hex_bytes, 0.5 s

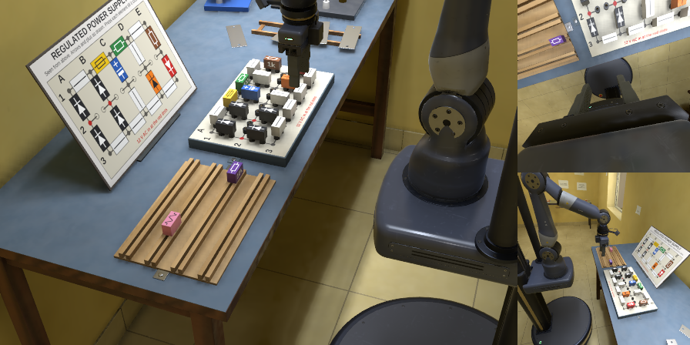R 53 707 1200, 0 100 1, 36 -1 93, 50. Base. Camera 909, -3 62 78, 100 4 0

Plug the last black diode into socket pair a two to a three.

done
